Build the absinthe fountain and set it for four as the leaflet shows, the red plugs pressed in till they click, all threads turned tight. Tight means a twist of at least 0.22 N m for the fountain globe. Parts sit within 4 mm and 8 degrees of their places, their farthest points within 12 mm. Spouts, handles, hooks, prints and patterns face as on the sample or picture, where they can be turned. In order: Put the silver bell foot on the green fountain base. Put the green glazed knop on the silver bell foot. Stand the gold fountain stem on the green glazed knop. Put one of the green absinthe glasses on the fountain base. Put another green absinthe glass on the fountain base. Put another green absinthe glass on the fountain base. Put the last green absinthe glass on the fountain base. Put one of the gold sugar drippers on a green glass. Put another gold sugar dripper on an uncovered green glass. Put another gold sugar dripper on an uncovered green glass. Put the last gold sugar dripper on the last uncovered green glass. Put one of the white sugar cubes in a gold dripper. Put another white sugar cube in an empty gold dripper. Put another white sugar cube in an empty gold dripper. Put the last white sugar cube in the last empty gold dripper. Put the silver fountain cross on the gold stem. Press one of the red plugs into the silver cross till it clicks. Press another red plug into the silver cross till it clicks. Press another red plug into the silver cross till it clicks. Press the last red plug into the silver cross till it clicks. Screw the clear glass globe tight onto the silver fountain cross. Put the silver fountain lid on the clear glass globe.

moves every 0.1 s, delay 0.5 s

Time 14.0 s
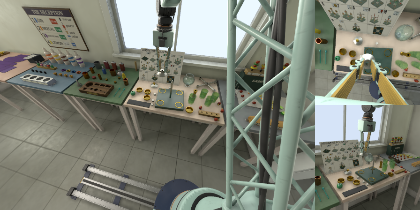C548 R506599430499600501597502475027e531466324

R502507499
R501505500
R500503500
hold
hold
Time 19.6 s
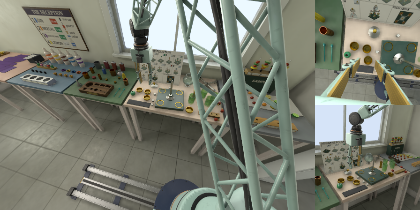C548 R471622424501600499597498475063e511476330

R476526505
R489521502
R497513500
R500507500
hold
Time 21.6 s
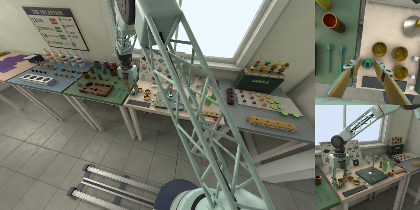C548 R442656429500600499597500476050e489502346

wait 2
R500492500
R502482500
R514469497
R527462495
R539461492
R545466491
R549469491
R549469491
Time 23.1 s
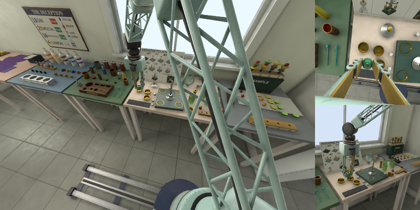C548 R462635426498600501597502476042e504484336

R549469491
R549469491
R549469490
R549468491
R547471492
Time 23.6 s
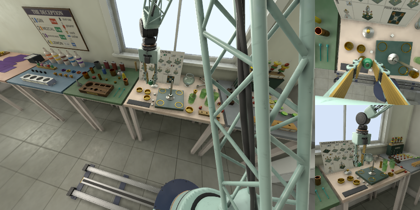C548 R487618421498600501597502476042e520470326

R539484493
R528498495
R516511498
R506515499
R501514500
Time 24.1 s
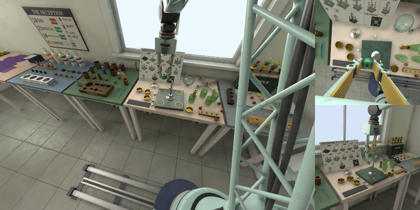C548 R512602416498600501597502476042e535460315

R500508500
hold
hold
hold
R500506500
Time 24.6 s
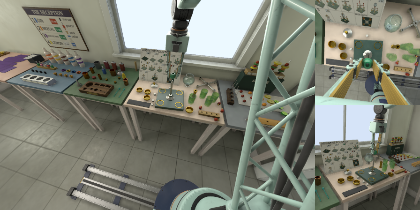C548 R525601414499600499597501475042e540458313

R500513500
R500519500
R500520500
R500525500501500500500
R500532500
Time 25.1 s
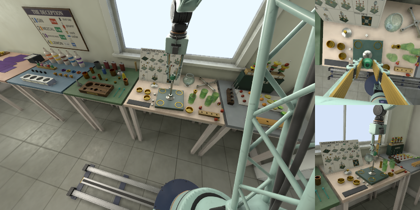C548 R525603414500600500597500476042e540459314

R500541500
R500547500
R500549500
R500543500
R500531499
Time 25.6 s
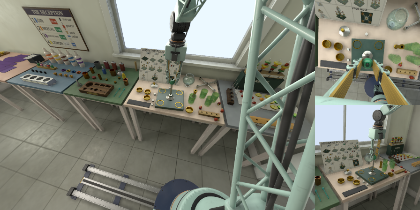C548 R525613414500600499597500476042e539461318

R500518499501500500516
R500507500
hold
hold
hold
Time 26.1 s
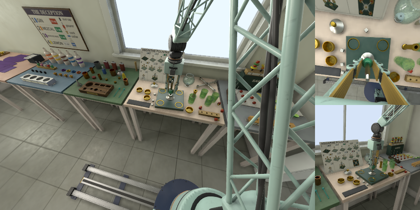C548 R525636414500600499597500476042e537470330

hold
R500492500
R500482500
R500466499
R500454500
R500446500
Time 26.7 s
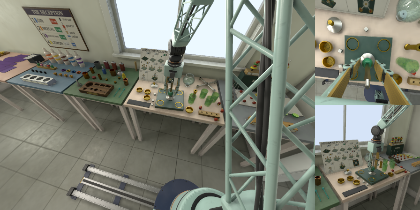C548 R525641414500600500597500476058e537472333

R501444501
R505445501499502500500
R510447502499504500500
R520459504499508500500
R531475506499512500500
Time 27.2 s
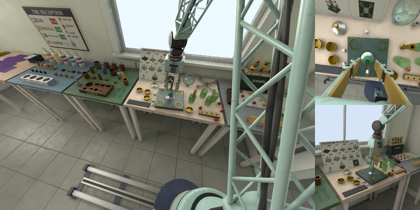C548 R525629414500600501597500476058e538466325

R540497508499516500500
R545515509499519500492
R547527509499520500500
R546532509500519499500
R545533508500518499500
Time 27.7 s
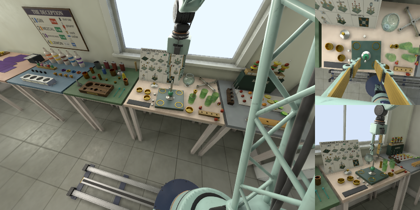C548 R529601415500600501595500470058e542458313

R544535508501518498500
R545535508501518498500
R544534507501518498500
R540534507501516499500
R532533506501513499500
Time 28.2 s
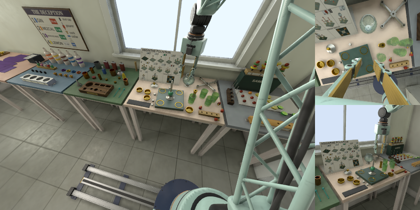C548 R549607418499600499583501444050e552461319

R519528504501508498500
R508520502
R501511500501501498500
R500506500
hold
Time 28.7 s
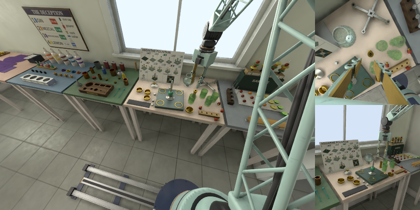C548 R573626423498600499558500419050e564470330

R500501500
hold
hold
R500504500
R500509500
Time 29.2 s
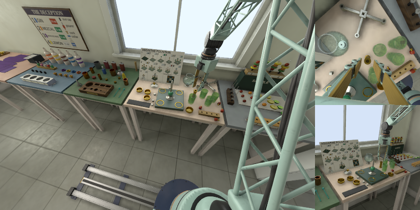C548 R579635424500600500551500414050e567474335

R501517500
R501522500
R500520500
R500514500500500500471
R500506499
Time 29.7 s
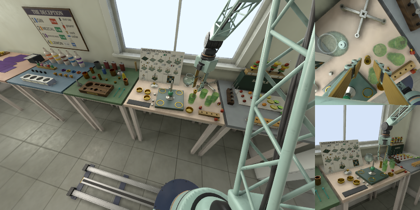C548 R579636424500600500552500414050e566474336

R500504500
hold
hold
hold
hold
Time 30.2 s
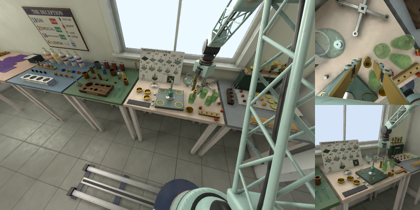C548 R579645424500600500552500414050e567478340

hold
R500493500
R499483500
R491469498
R482461497
R472459495
R465460494
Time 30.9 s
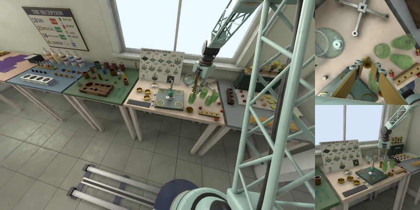C548 R579646424500600500552500414029e567478341

R462462493
R461462492
R462463493
R462463493
R462463493
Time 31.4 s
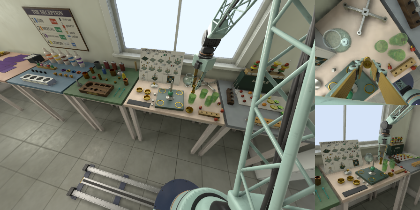C548 R572631423500600501552501414029e562471332

R462462493
R462462494
R462463494
R464466494
R467470494
